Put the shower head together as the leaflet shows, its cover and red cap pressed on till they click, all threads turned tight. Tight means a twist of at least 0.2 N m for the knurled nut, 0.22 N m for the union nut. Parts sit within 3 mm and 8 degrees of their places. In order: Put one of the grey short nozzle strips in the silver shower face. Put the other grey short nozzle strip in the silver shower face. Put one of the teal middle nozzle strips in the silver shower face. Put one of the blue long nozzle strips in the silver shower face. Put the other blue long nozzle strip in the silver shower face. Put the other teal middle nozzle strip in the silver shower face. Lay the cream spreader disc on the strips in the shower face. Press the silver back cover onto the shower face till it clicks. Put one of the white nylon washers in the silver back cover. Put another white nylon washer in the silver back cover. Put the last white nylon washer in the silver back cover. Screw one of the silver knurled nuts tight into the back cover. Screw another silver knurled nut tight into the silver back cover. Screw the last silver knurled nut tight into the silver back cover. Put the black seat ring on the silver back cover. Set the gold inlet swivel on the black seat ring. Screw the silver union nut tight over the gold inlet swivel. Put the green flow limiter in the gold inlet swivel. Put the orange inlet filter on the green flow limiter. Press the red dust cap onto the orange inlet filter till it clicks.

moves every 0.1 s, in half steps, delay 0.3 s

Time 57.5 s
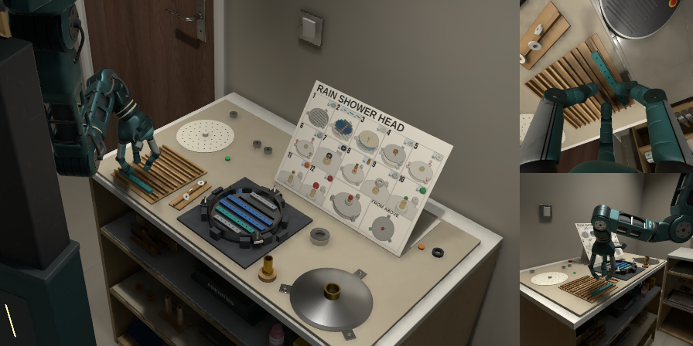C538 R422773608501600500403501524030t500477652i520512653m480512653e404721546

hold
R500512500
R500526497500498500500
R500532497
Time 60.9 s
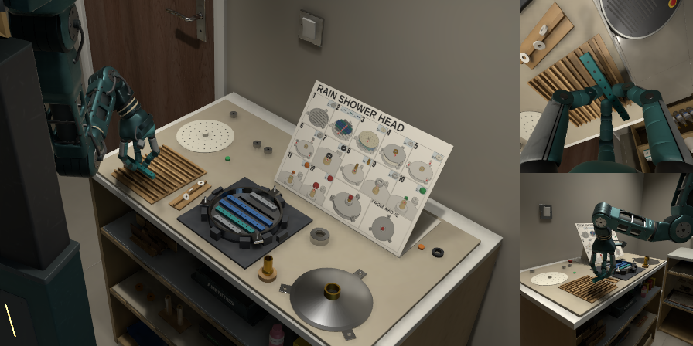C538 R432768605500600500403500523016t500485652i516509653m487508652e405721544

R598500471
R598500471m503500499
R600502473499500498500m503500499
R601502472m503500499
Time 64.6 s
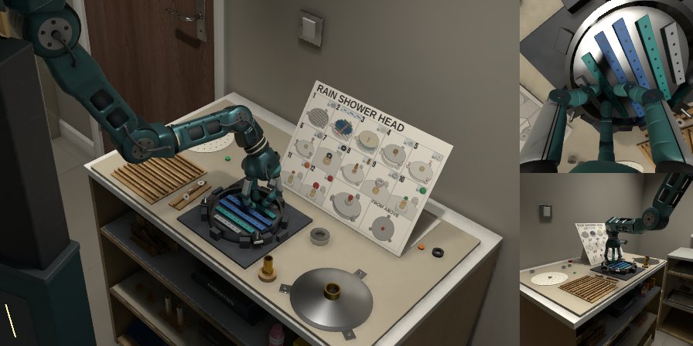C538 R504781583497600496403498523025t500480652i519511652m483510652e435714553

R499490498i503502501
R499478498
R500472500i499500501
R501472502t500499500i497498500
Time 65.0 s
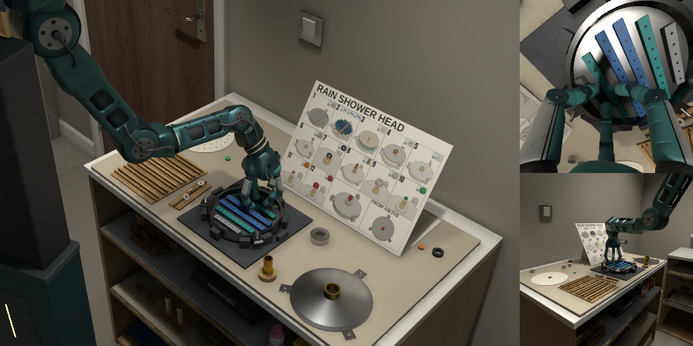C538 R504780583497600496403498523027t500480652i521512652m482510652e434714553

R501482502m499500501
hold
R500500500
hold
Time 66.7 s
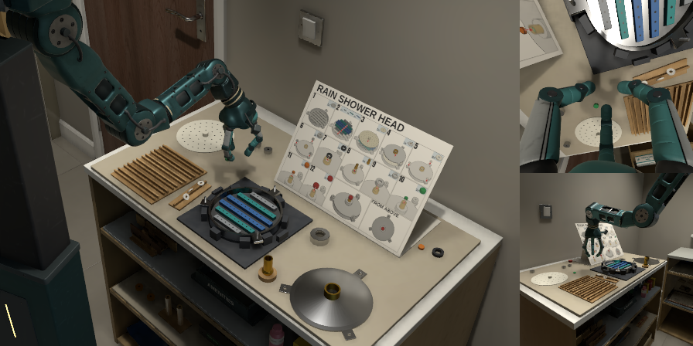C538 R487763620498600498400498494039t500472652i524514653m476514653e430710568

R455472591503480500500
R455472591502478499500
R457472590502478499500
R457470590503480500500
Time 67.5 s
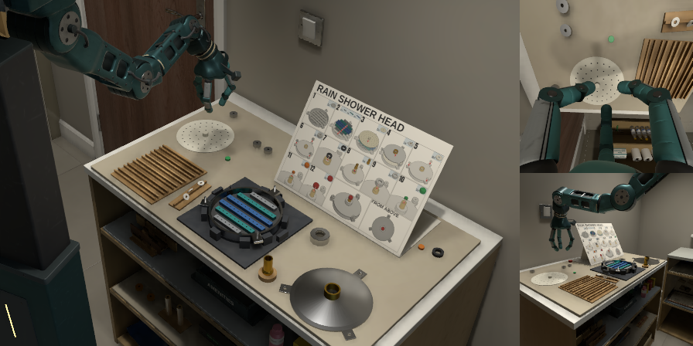C538 R467750662500600499408499461039t500472652i524514653m476514653e427693592

R490494517503496500500
R498498504
R502500499500500500500
hold
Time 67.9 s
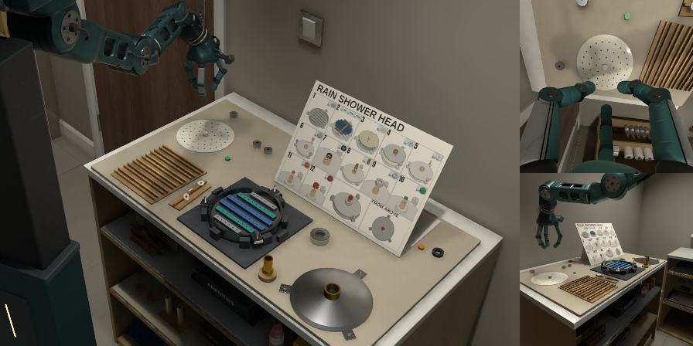C538 R463748669500600500410500456039t500472652i524514653m476514653e426686599

R500500500
hold
R500508500e500506500
R500520500e500520500
R500534500e500534500
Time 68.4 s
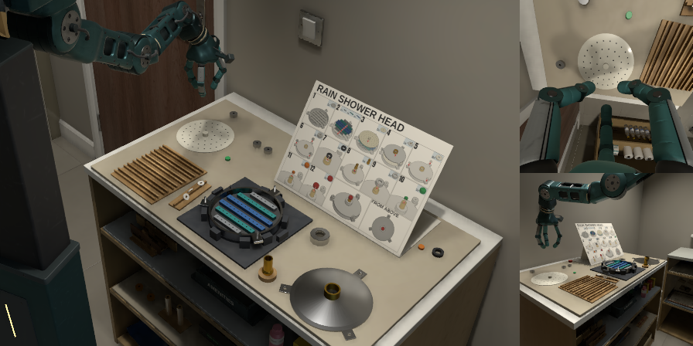C538 R463748669500600500410500456039t500472652i524514653m476514653e426686599

R500546500e500540500
R500552500e501538502
R500546500e501538502
R500538500e500538500
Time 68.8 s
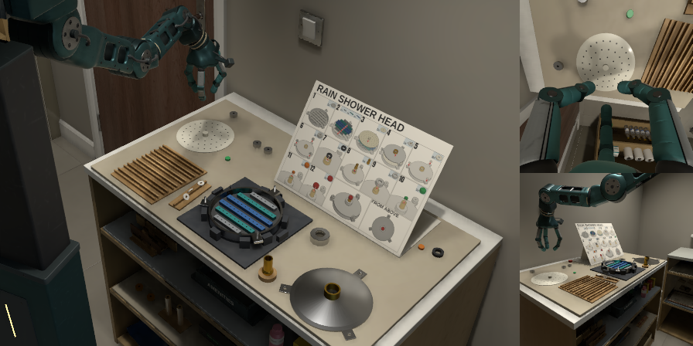C538 R463754669500600500410500456039t500472652i524514653m476514653e426692599

R500534500e500538500
R500538500e500538500
R500538500e500540500
R500538500e500540500
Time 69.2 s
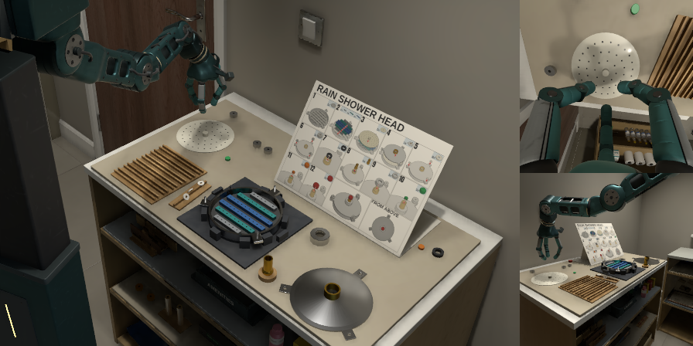C538 R463764669500600500410500456039t500472652i524514653m476514653e426700599

R500538500e500538500
R500536500e500538500
R500530500e500540500
R500520500e500534500
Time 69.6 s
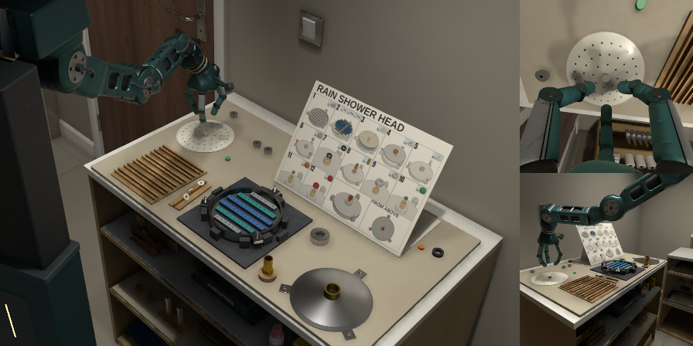C538 R463773669500600500410500456039t500472652i524514653m476514653e426709599

Re500518500
hold
hold
hold
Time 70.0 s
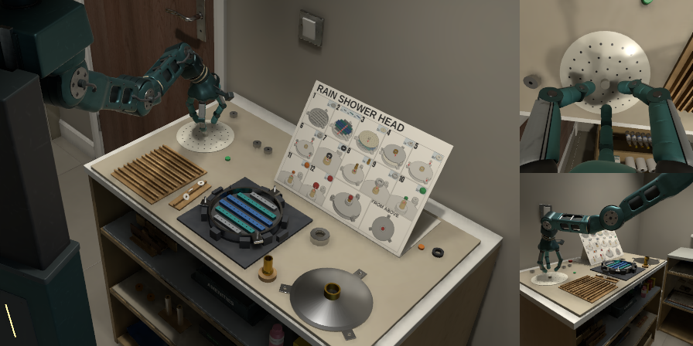C538 R463778669500600500410500456039t500472652i524514653m476514653e426716599

hold
R500512500
R500526503
R500532503
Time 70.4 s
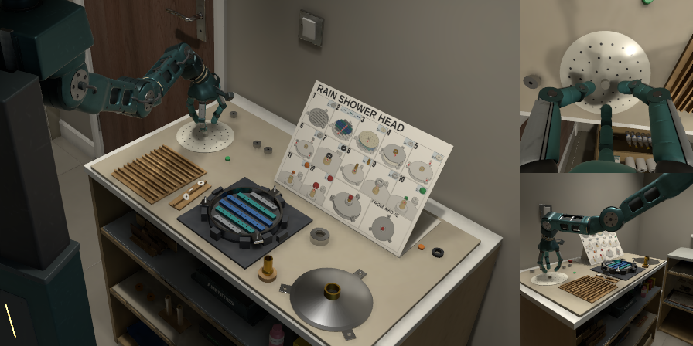C538 R463778669500600500410500456039t500472652i524514653m476514653e426715599

R500534503
R500528500
R500518500
hold
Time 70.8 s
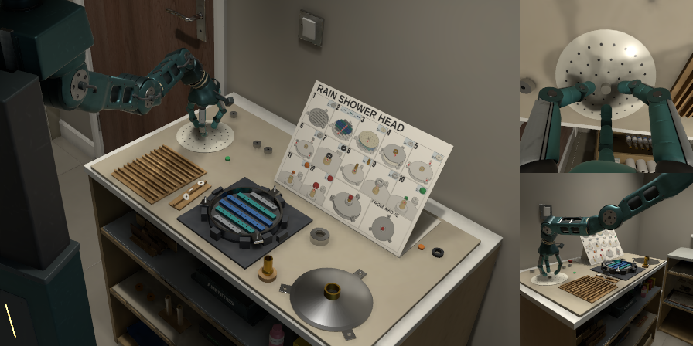C538 R463784670500600500410500456039t500472652i524514653m476514653e427713601

hold
hold
hold
Rt500504501i495497500m505497500
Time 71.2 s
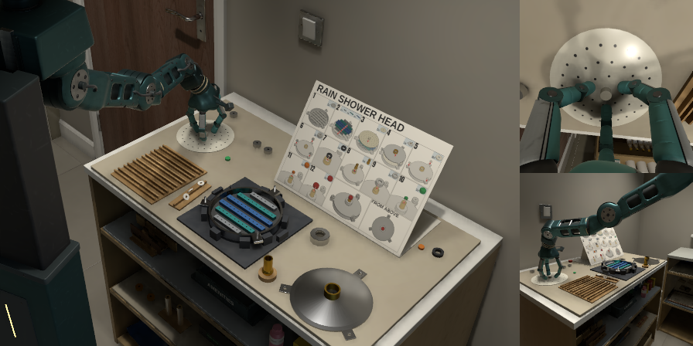C538 R463786670500600500410500456039t500472652i524514653m476514653e427712601

hold
Rt500505500i495497500m505497500
Rt500506500i495497500m505497500
Rt500506500i495497500m505497500
Rt500506500i495497500m505497500
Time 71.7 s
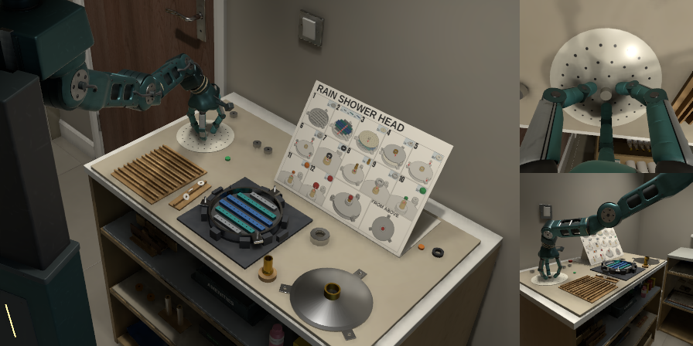C538 R463786670500600500410500456030t500476653i520511653m480511653e427712601

Rt500506500i495497500m505497500
Rt500506500i495497500m505497500
Rt500501499i495497499m505497499
Rt500505498i494497497m506497497
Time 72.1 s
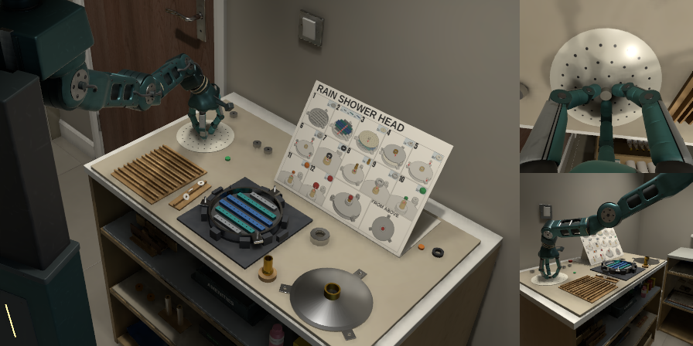C538 R463786670500600500410500456017t500483653i514508653m486508653e427712601

Rt500511494i487492492m513492492
Rt500517491i480489487m520489487
Rt500517491i480488486m520488486
hold
hold
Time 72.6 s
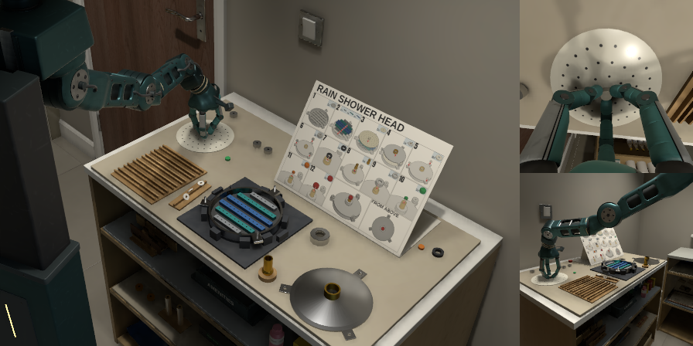C538 R463787670500600500410500456012t500486652i512507652m488507652e427712601

R500480500
R502458499
R504436492500502500500
R507422480500508500500
R516434451500518500500
R529458421498528501500
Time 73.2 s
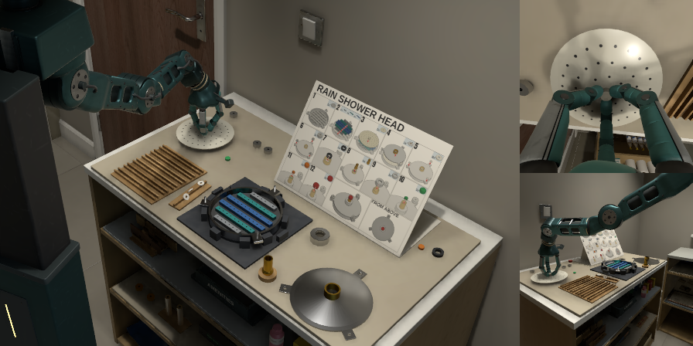C538 R464781669500600500410500456012t500486652i512507652m488507652e426716599

R535482406498532501500
R537494402500534500500
R536502401498536501500
R536502401497536500500
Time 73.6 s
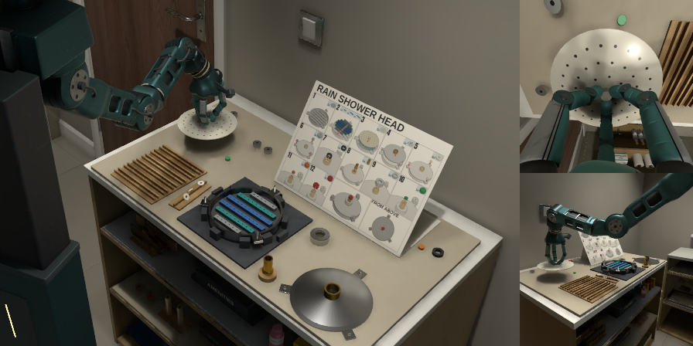C538 R469768654500600500404500473012t500486652i512507652m488507652e427726590

R535500404497536500500
R537500402500536500500
R536500401500536500500
R536502401497536500500
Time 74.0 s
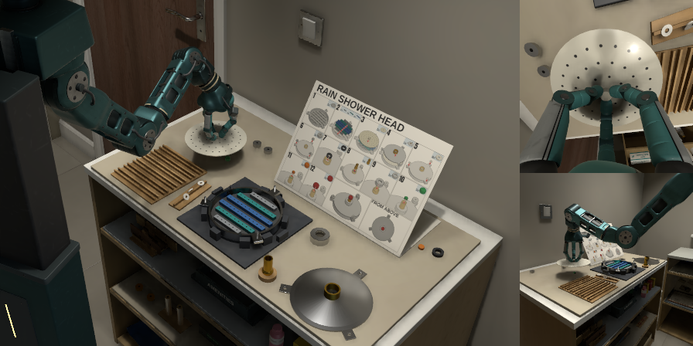C538 R475768635500600500400500496012t500486652i512507652m488507652e429734578

R535500404497536500500
R535500404498534501500
R535500404500534500500
R534500402499534498500
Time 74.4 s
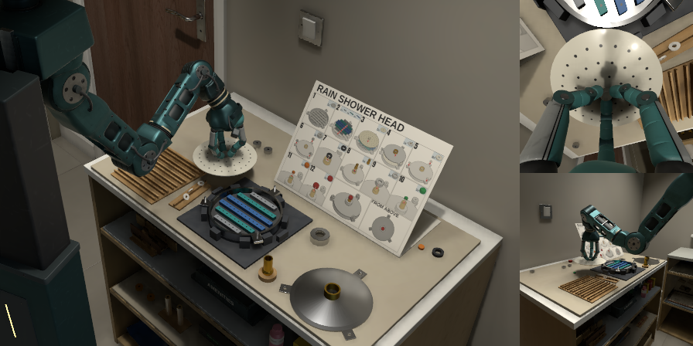C538 R484768611500600500404500527012t500486652i512507652m488507652e431739568

R534500405497534500500
R532502409498534501500
R529512418500530500500
R524522432499524498500
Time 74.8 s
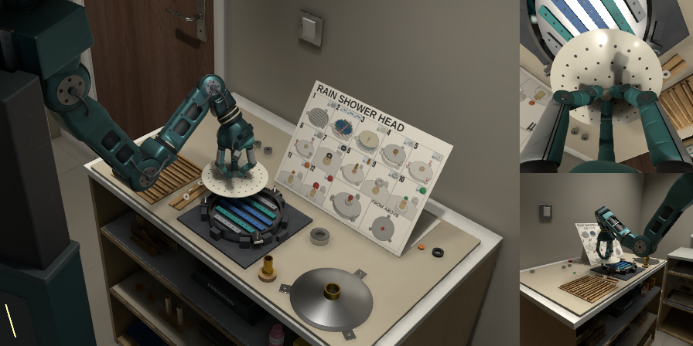C538 R490768592500600500412500548012t500486652i512507652m488507652e433742559

R514530462497514500500
R503532488
R500520500
hold
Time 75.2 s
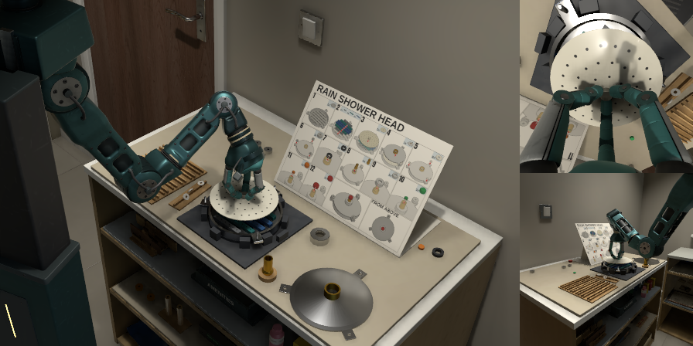C538 R496772575500600500424500565012t500486652i512507652m488507652e434744553

hold
hold
R500504500502500499500
R500510500502500496500
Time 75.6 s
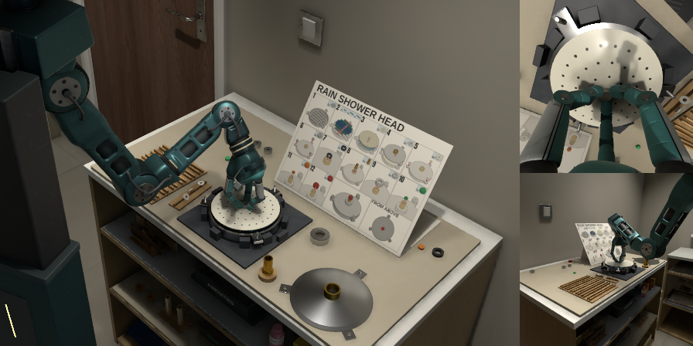C538 R496775575500600499425500566012t500486652i512507652m488507652e433744553

R500514500
R498514501
R498510501
hold
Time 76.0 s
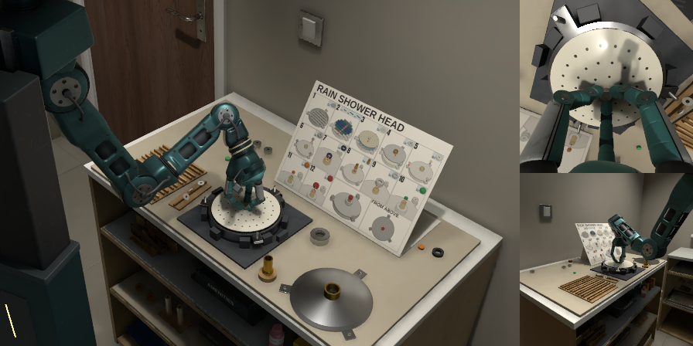C538 R496777575502600500425501566012t500486652i512507652m488507652e432745552

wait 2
Rt500508496i490494494m510493494
Rt500499500i499500500m501500500
Ri501500500m499500500
Rt500499500i501501500m499501500
Rt500499499i501501499m499501499
Rt500498499i502501499m498501499
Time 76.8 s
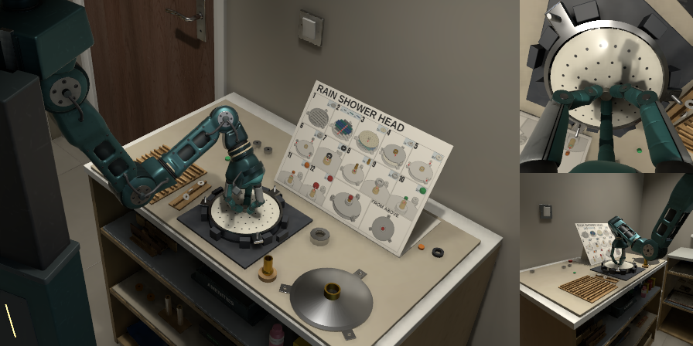C538 R496779575502600500425501566016t500484653i514508653m486508653e431745552

Rt500491500i508504500m493504500
Rt500492500m493504500
Rt500495500
Rt500499500i502501500
hold
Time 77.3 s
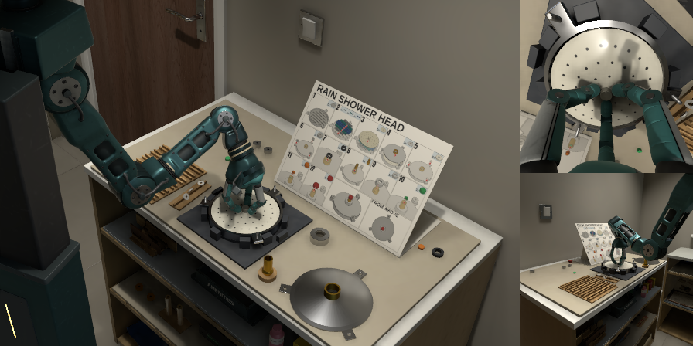C538 R496779575502600500425501566031t500476652i520512652m480512652e431745552

hold
R500486500t500494500i505503500m495503500
R503472498t500490500i508505500m492505500
R514462485
R525464466
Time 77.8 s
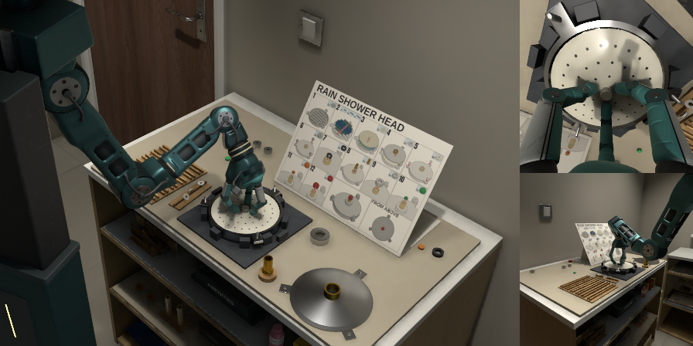C538 R496778575502600500425501566033t500475652i521512652m478513652e431745552

R544476445
R556490428502500499500
R561498422500500497500
R561498422
